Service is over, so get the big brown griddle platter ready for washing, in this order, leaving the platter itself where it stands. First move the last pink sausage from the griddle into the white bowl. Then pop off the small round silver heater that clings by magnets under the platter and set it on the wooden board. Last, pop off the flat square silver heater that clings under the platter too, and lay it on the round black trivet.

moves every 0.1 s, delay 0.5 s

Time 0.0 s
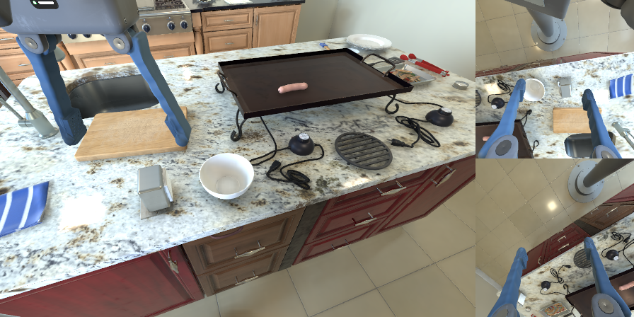C547 R640536296500600500401500511124e561497299 L464547301500600500400500500124e387513303

hold
L503501505499498499500
L508504512499495497493
L516507523497490494500
L523510534496485491496
L528512541495482489500
L530513545495480489496
L530514546495480488500
L531514547495480488495
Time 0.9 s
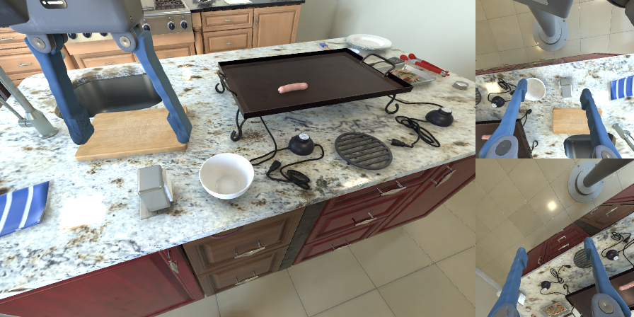C547 R640536296500600500401500511124e561497299 L465547303502600499400502497117e387514303

L531514547496480488500
L531513547496480488496
L531513547496480488500
L531513547495480488496
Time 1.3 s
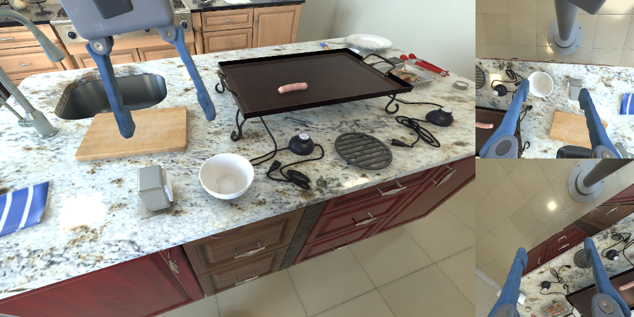C547 R640536296500600500401500511124e561497299 L474551316514599495404512477109e389521309

L531513548495479488500
L531513547495479487495
L531513547496479487500e515530513
L531513547496480487496e517530513
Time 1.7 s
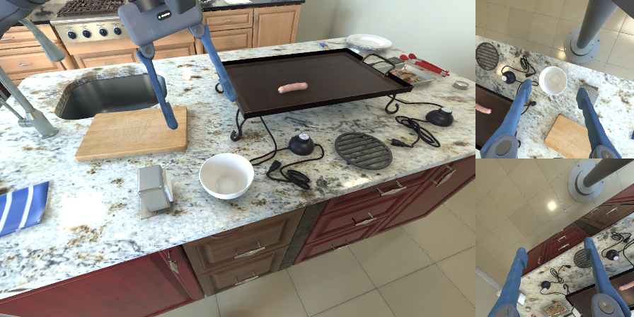C547 R640536296500600500401500511124e561497299 L484556332528596494414523455100e393529315

L531513548496480488500
L531512548495480488495
L530512548495479488500
L530512548495479488496
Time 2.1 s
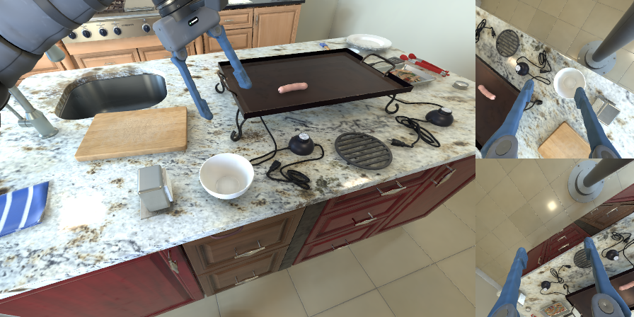C547 R640536296500600500401500511124e561497299 L494560347542591496430530435091e398537320

L530512548496479488500
L530512548496480488496
L531512548496480487500
L531512548496480487495
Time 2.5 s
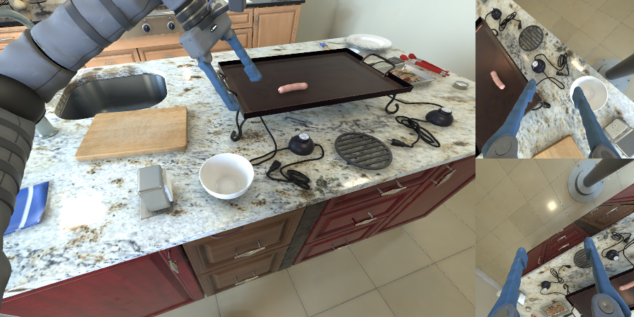C547 R640536296500600500401500511124e561497299 L504564363554584502452533419082e404546324

L530513548495479488500
L530512548495479488496e531523505
L530512548496479488500
L530512548496479488496
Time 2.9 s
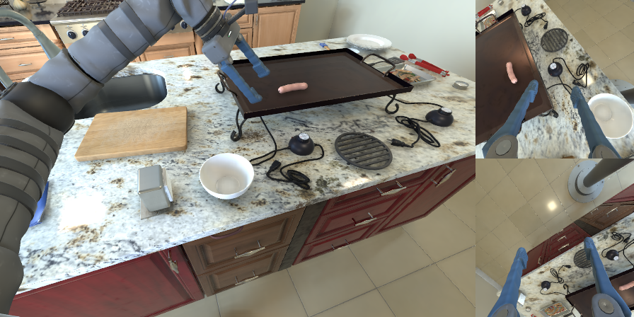C547 R640536296500600500401500511124e561497299 L514569379563577511476533409074e411554327

L530512548496479488500
L530511548496479488495
L530511549496479488500
L529511549496479488500
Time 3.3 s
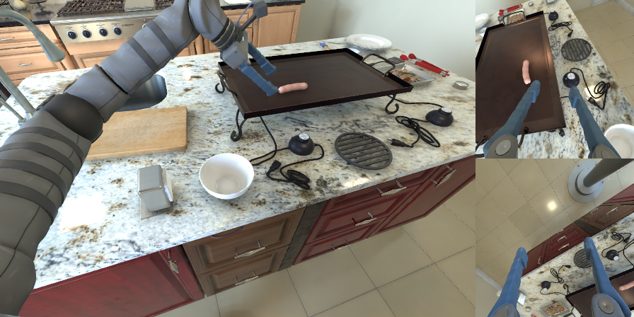C547 R640536296500600500401500511124e561497299 L522572393569570520499529404065e420560329

L526510544496481489500
L522508536497485491500
L515505524498489494500
L508502514500494496497
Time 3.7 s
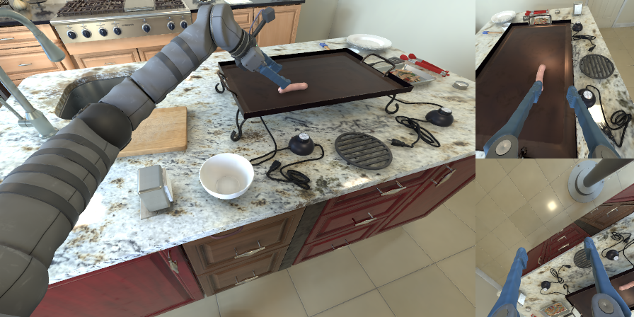C547 R640536296500600500401500511124e561497299 L532577409571562533525522406056e433566330

hold
L501499502
hold
hold
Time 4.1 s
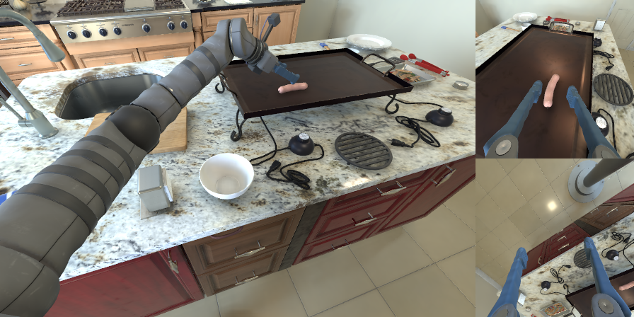C547 R640536296500600500401500511124e561497299 L541581425570555546548511413056e447567330

hold
hold
L503506502
L506513504
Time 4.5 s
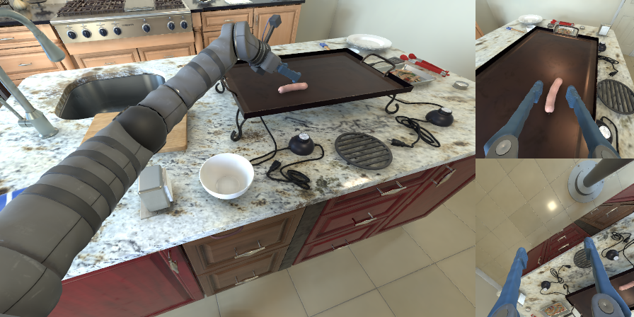C547 R640536296500600500401500511124e561497299 L543581428570553548551510415053e450567330

L509520507
L510523508500499500497
L511524509
L511525509501499500500
L511523509
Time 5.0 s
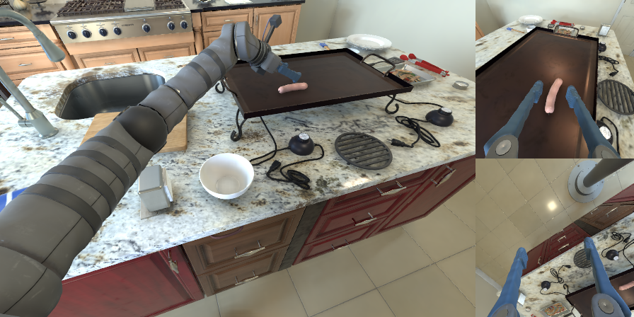C547 R640536296500600500401500511124e561497299 L543582428570553548551510415053e451567330

L510521508
L506514505
hold
L501502501
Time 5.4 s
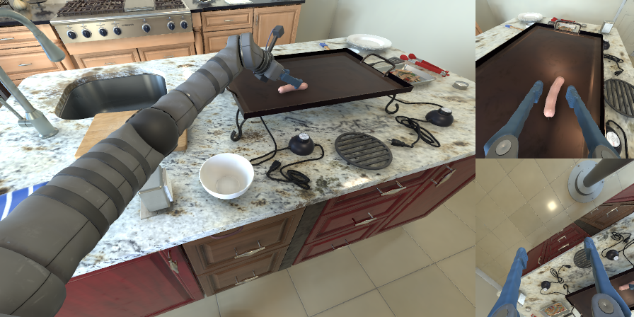C547 R640536296500600500401500511124e561497299 L547589431570553549551510415050e456568329

L500502501500500500473
hold
hold
hold
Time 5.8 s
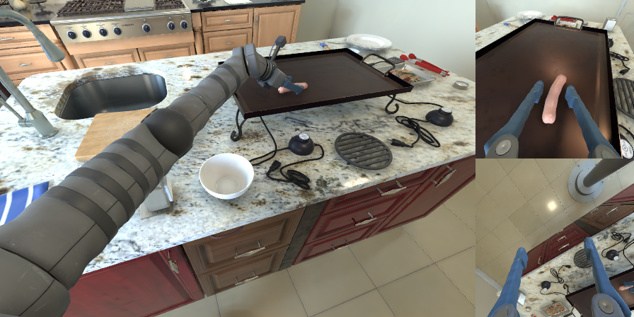C547 R640536296500600500401500511124e561497299 L549596433570552549552511415050e465566327

hold
hold
hold
hold
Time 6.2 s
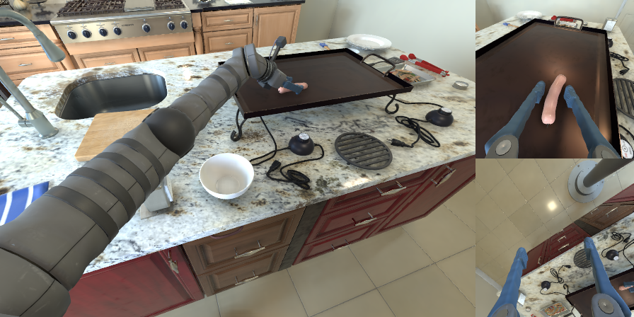C547 R640536296500600500401500511124e561497299 L550596433570552549552511415032e465566327

L498488497
L495477493
L491466486
L486464478500501501500e458510507
L478470465500503501500
L470480454500505501500
L464493445499507501500
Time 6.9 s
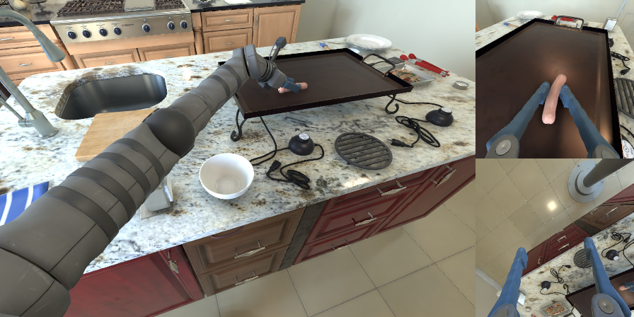C547 R640536296500600500401500511124e561497299 L549596433570552549552511415024e465566327

L462502440499508502500
L462506438499509502500
L462507438499509502500
L461508438499509502500
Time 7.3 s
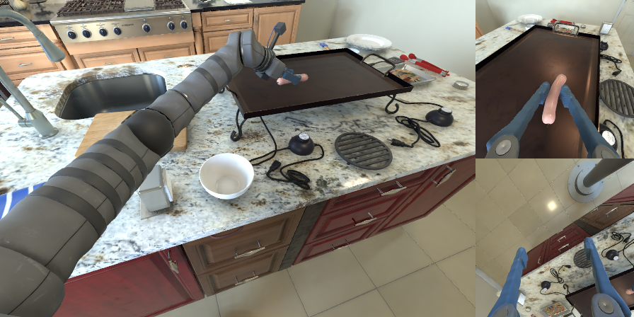C547 R640536296500600500401500511124e561497299 L546586428570552549551511415024e452569329

L461508438498509502500e445515480
L461508439499509502500
L461507439499509502500
L461508439499509503500
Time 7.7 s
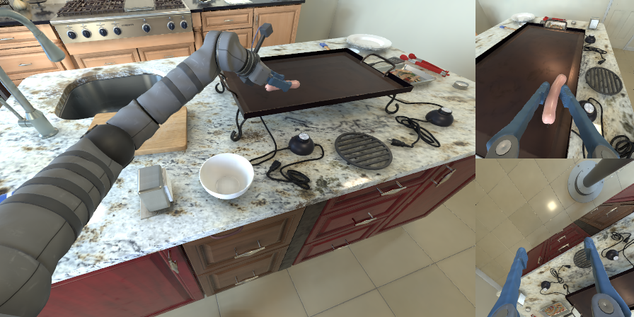C547 R640536296500600500401500511124e561497299 L534583408572554544545513412024e428578327

L461507439499509503500
L461507439499508502500
L461507439499508502500
L461507439499508502500
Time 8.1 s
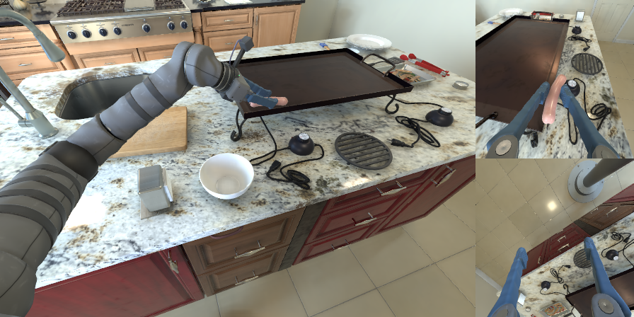C547 R640536296500600500401500511124e561497299 L521585388574555537537513408024e409583321

L462507441499509502500
L467506448499508502500
L473505458499507502500
L483503474
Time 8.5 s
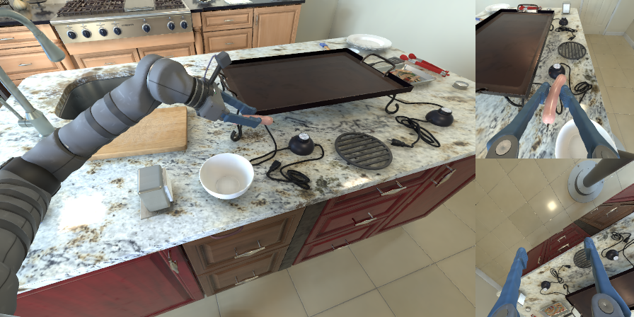C547 R640536296500600500401500511124e561497299 L508588367576558531528514405024e392585311

hold
L498500496499501500500
hold
hold
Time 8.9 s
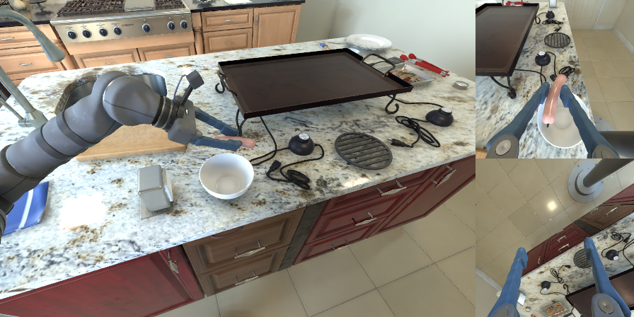C547 R640536296500600500401500511124e561497299 L496590348577559524520514403024e377584299

hold
L500510501
L500520501
L500532500
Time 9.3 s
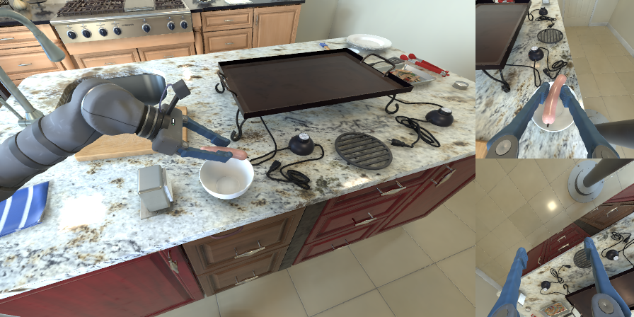C547 R640536296500600500401500511124e561497299 L492591341577560521516514402024e372583294

L500539500
L501543500
L501544500
L501540500
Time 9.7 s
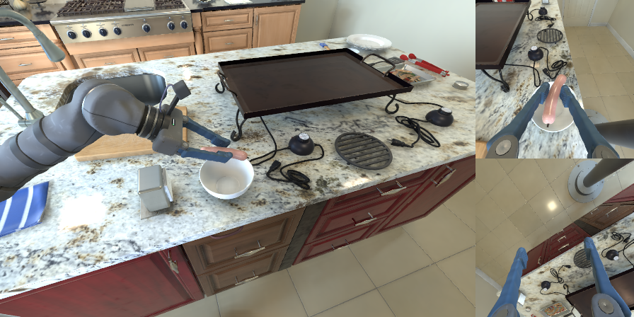C547 R640536296500600500401500511124e561497299 L492592341577561521516513402024e372583294

L500534500500500500522
L500522500
L500512499
hold
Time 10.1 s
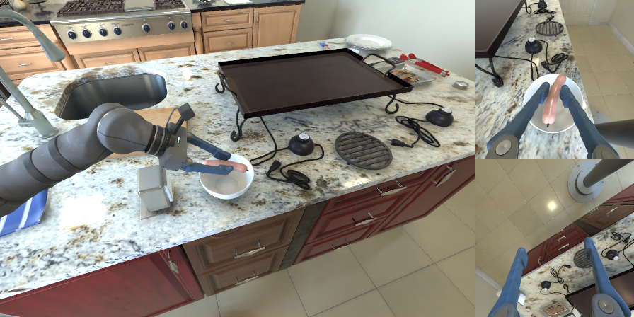C547 R640536296500600500401500511124e561497299 L492605341577560520516513402024e371588290

hold
hold
hold
hold
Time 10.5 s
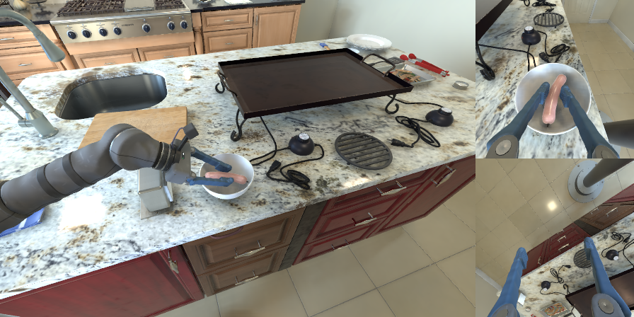C547 R640536296500600500401500511124e561497299 L492615341577560520516513402024e371592287

hold
L496490499
L492479498
L487464497
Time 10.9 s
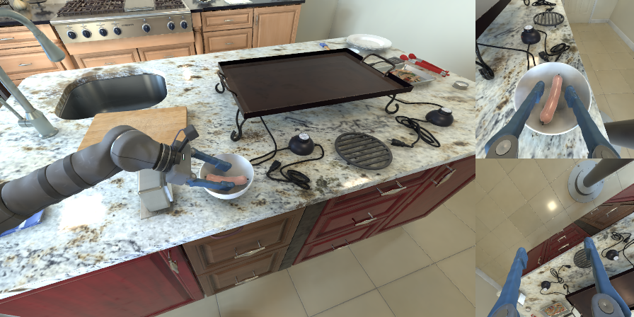C547 R640536296500600500401500511124e561497299 L492616341577560520516513402046e371592287

L484454496
L482448498500500501500
L481446502499499502500
L483447512499498504500
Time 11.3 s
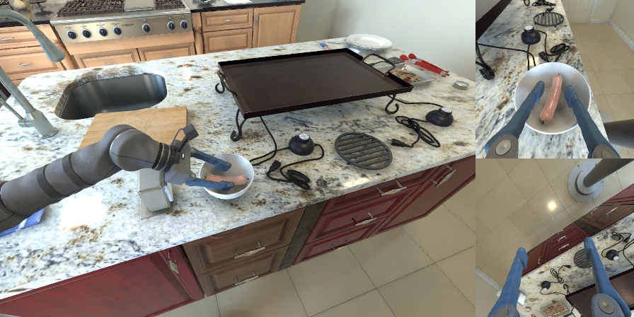C547 R640536296500600500401500511124e561497299 L492615341577560520516513402046e371592287

L484450523497496506497
L488457536496494510500
L491464546495493513495
L493470554495492515500
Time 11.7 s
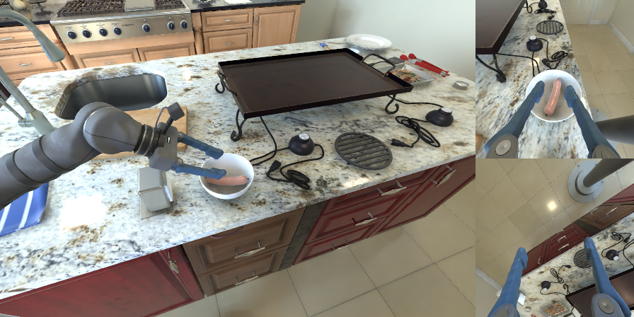C547 R640536296500600500401500511124e561497299 L487600340577561521516513402046e367585286

L494473558495491515500
L495475558495491516500
L495476556496491515497
L496480549497492514500
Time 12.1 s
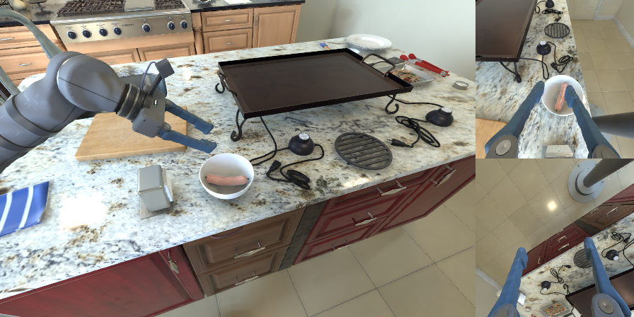C547 R640536296500600500401500511124e561497299 L481584348570567522520511403046e369576293

L496484539498493511500
L497490524
hold
L500499504500499501500
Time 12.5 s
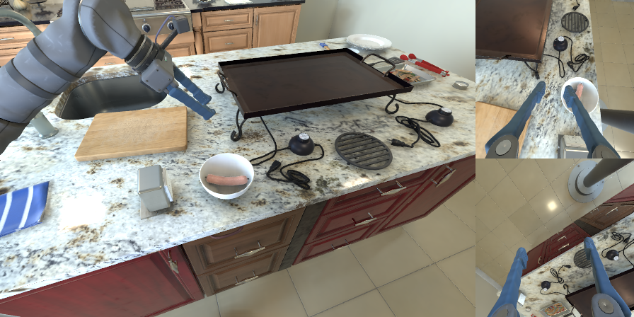C547 R640536296500600500401500511124e561497299 L479575367556580523527509404038e380564309

hold
hold
hold
hold
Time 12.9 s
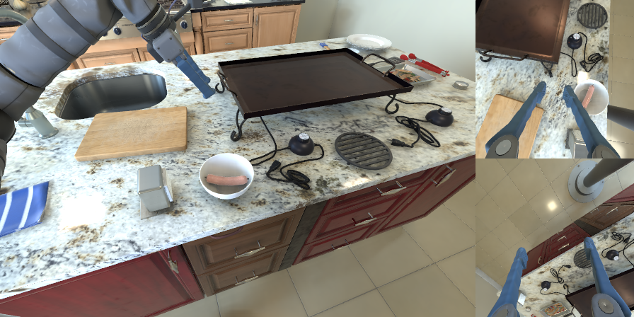C547 R640536296500600500401500511124e561497299 L478570379545586523532509406038e390552317

hold
hold
hold
R501500498
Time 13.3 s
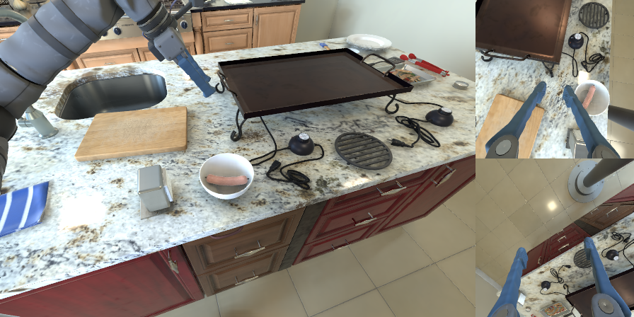C547 R640536296500600500401500511124e561497299 L478570379544587523532509406038e391552317

R503500496500501500500
R505500494499502499500
R508501492499503499500e507508505
R510501489498504498500e510511508
R512501486498505498500e513513509
R513500483498506497500e514513508
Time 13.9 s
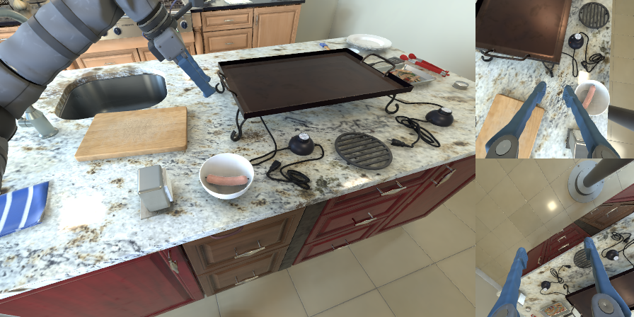C547 R640536296500600500401500511124e561497299 L478570379544587523533509406038e391552317

R514499481497507496500e515515509
R515498479497508495500e517517509
R517497477496508495500e519520510
R517496475495508494500e522522510
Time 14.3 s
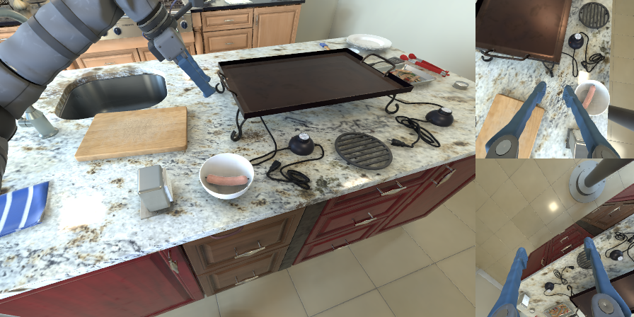C547 R643536293502600499401502514124e563499300 L478570379544587523533509406038e391552317

R517494473494509493500e523525510
R517492472493509491500e525528510
R516489471493509490500e526531510
R515486471491509489500e528533509
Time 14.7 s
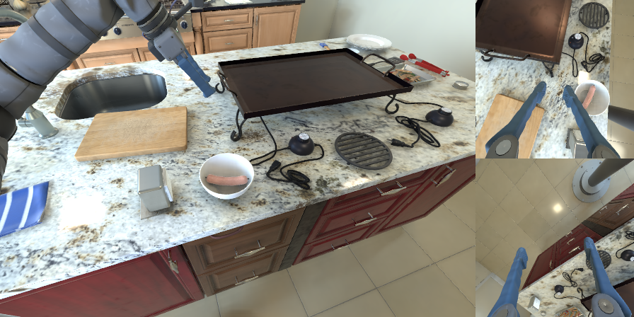C547 R648536287506600495403507522124e568504303 L478570379544587523533509406038e391552317

R514483471490509488500e529535507
R512480473488509486500e530538506
R510477475487508485500e530541504
R507473478485507483500e531543502
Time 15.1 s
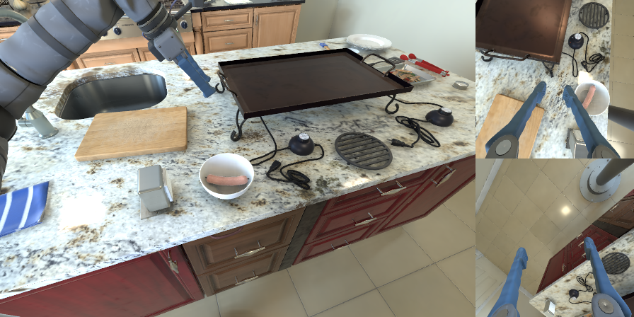C547 R654534278514598488406517531124e576511307 L478570379544587523533509406038e391552317

R504470481482506482500e532545499
R501467485479505482500e534548496
R498465489475503482500e536550492
R495462493471501483500e538551487
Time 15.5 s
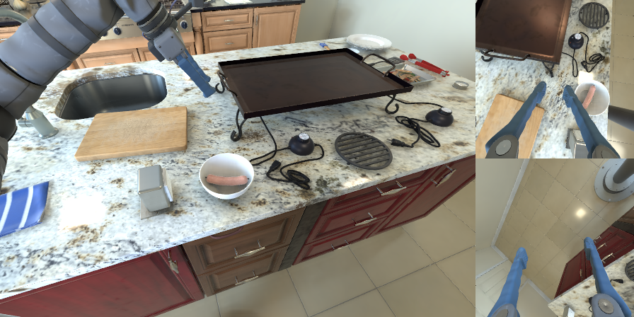C547 R658528268526593475414534537124e585522309 L478570379544587524533509406038e391552317

R491460496465500484500e540552482
R486457499458500487500e543552475
R480455505451501490500e546553467
R474454514444504493500e548551459
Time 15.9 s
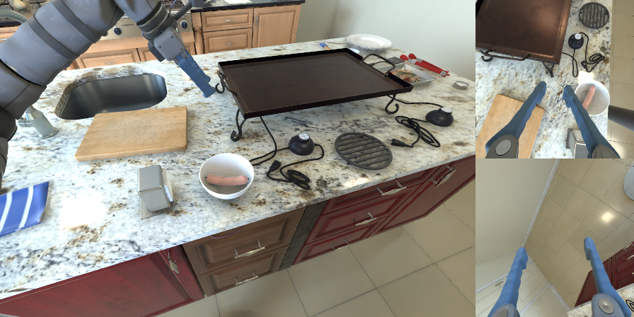C547 R660518262542579456426558534124e595537310 L478570379544587523533509406038e391552317

R467456526438507497500e549548450
R462462541433512499500e548544443
R457472557430517501500e547537436
R452486574427523501500e544530432
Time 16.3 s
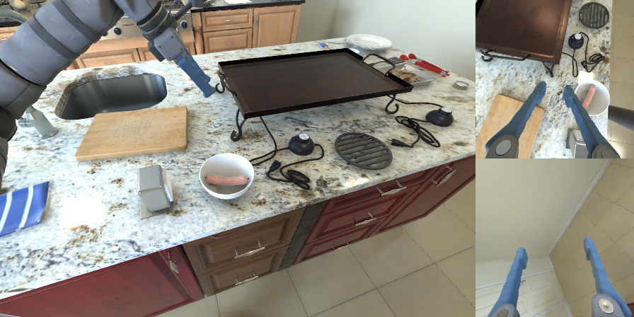C547 R656504261554546429438579505124e608554305 L478570379544587523533509406038e391552317

R444501588426530500500e539521431
R430515598428538495500e532513437
R416524596436542489500e523506451
R405526587449542482500e514502469
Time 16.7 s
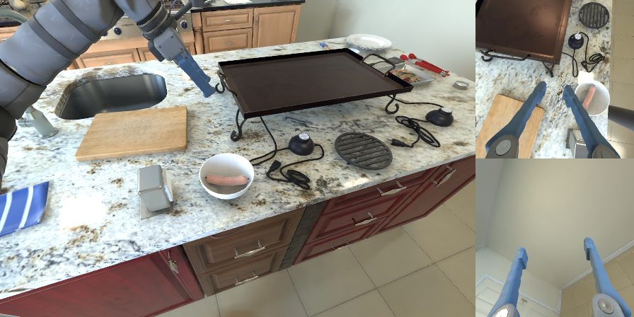C547 R645490270548486414440567456124e624571290 L478570379544586523533509406038e391552317

R398523574463539478500e506500486
R395519563473535474500
R394518555481532472500
R395520549486530470500
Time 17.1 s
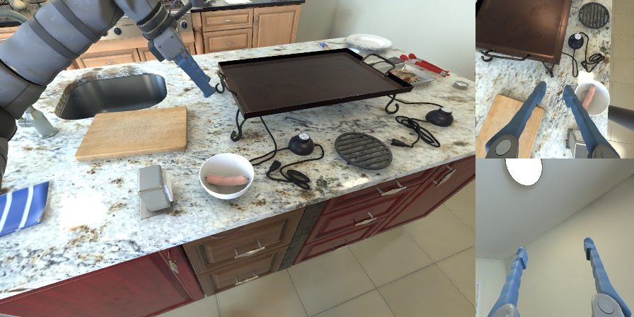C547 R625490298521421443422522442124e637579268 L478570379544586523533509406038e391552317

R397524546489529469500
R401529544492528468500
R406534542494528467500
R412540541496527467500
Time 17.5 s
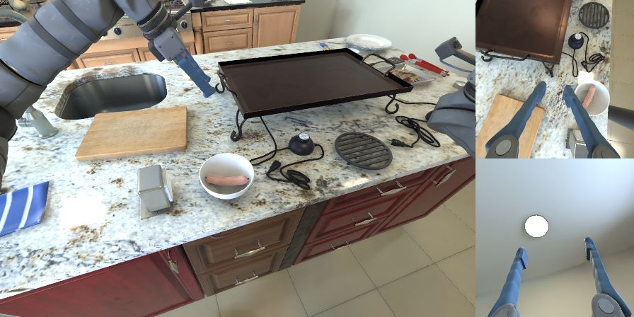C547 R592498323482403481407523471124e640580262 L478570379544587523533509406038e391552317

R419544540497527466500
R427548538499526466500e494492516
R436550536500525466500e494490515
R443553534502524466500e494490516
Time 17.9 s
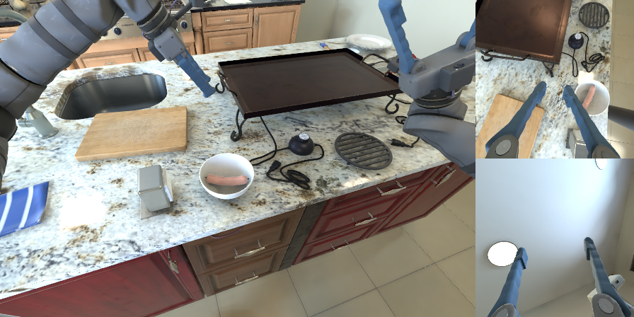C547 R559507338449414504414551497124e638580267 L478570379544587523533509406038e391552318

R452553532503523466500
R460553530505523466500
R468551528506522466500
R475548526507521466500
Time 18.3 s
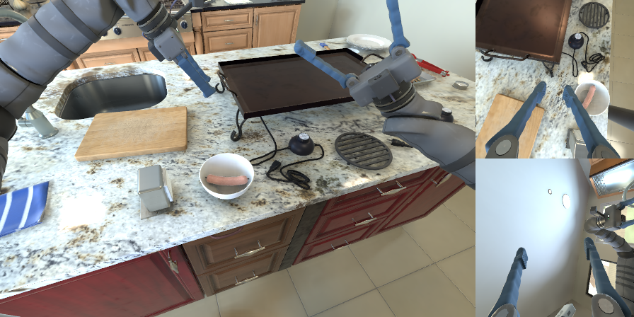C547 R532522351425438526441579517124e635580272 L478570379544587523533509406038e391552317

R483545525507520467500
R490543523507519468500e493488514
R496541521508518469500e493490513
R500537519508517469500e492491513
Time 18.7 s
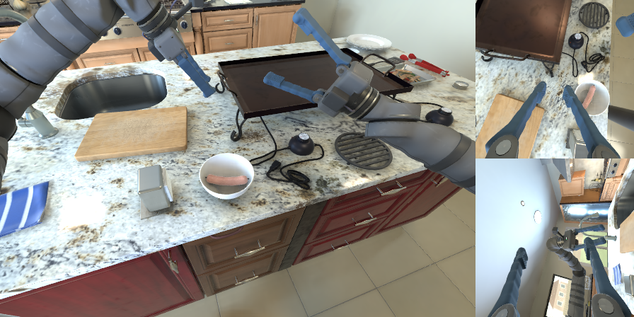C547 R517541361417467545481593531124e633578277 L478570379544587523533509406038e391552317

R505532517508516470500e492491512
R509527515508515471500e493491512
R511524513508514473500e493491511
R513519512509514474500
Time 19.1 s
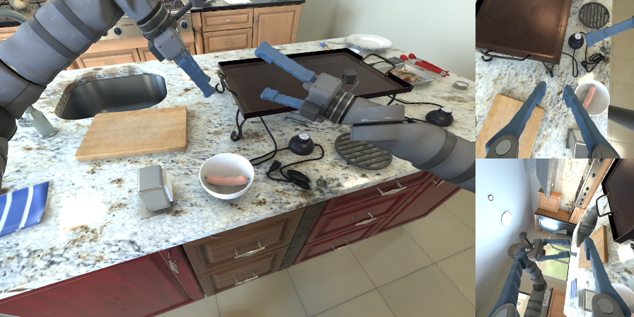C547 R511556370422493562523589539124e630575282 L478570379544587523533509406038e391552317

R515516511509513475500
R516511509509512477500
R517508507508512478500
R516505506508511479500
